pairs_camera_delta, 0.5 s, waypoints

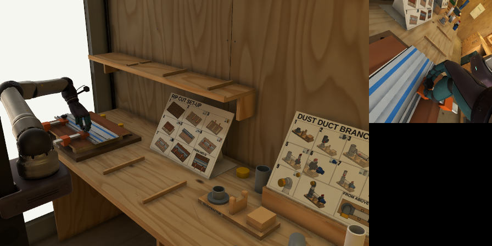R -503 26 1853, 0 93 37, 72 26 -64, 26, tips 14 23 124, 24 65 126, 7 64 125, -10 41 61, -21 40 56. Base. Camera 811, -1 -93 -37

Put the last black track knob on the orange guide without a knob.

position x=+1 y=+1 z=+0 rotation rx=-0.1 ry=+0.0 rz=+0.5 grip=+6 thumb thumb_x=+0 thumb_y=-3 thumb_z=+0 index index_x=+0 index_y=+4 index_z=+0 middle middle_x=+0 middle_y=+3 middle_z=+0 ring ring_x=+0 ring_y=+0 ring_z=-1 little little_x=+0 little_y=+0 little_z=-1 | base forward=+0 left=+0 turn_left=+0.0
